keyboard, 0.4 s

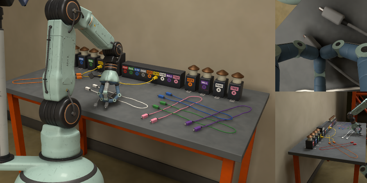R -128 564 1263, -7 88 -47, 13 47 87, 4, tips 0 -13 129, 8 2 131, -8 2 131. Base. Camera 582, 1 37 93, 100 -2 0

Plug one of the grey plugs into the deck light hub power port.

> r26 x4 thumb 0 3 0 index -3 -1 0 middle 3 -2 0
